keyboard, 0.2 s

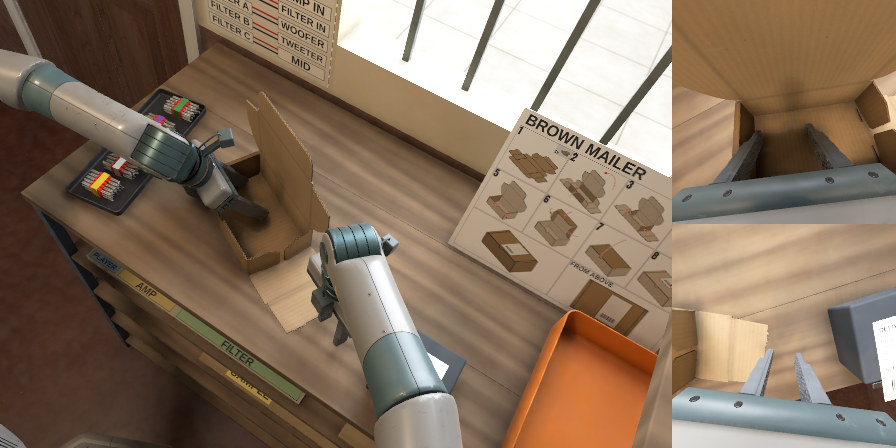R 80 859 356, 0 100 0, 53 0 -85, 40. L -86 869 630, 49 82 30, 52 0 -85, 79. Base. Camera 888, 8 83 55, 100 -10 0

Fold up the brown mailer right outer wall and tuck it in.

-
